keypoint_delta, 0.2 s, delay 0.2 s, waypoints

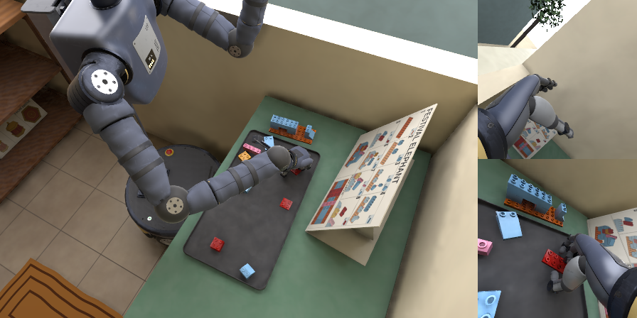R 133 993 573, 0 100 0, 73 0 68, 26, tips 16 18 107, 17 75 108, 6 44 74, -10 40 66, -21 39 60. L 184 426 716, 16 1 -99, -99 -5 -16, 96, tips 15 12 123, 21 -106 124, 4 -106 125, -13 -107 122, -28 -104 102. Camera 1785, -5 85 53, 100 5 0

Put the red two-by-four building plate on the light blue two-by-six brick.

R500500500505500504495500495t501505500i500493500m500500500r500500499l500500500 L500500500
